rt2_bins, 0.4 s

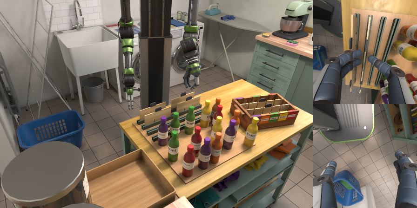R 99 -225 696, 9 0 -100, 100 -1 9, 126, tips 0 -75 146, 12 74 147, -12 74 147. L 514 107 1053, -7 -5 -100, 90 42 -8, 14, tips 0 16 145, 12 -15 146, -12 -15 146. Base. Camera 1658 -284 1731, -82 14 -56, 16 99 1

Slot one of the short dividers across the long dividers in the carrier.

0 128 128 128 128 128 128 0 128 128 128 128 128 128 128 128 128 127 128 108 128 128 128 227 128 128 128 128 128 128 128 128 128 128 128 128
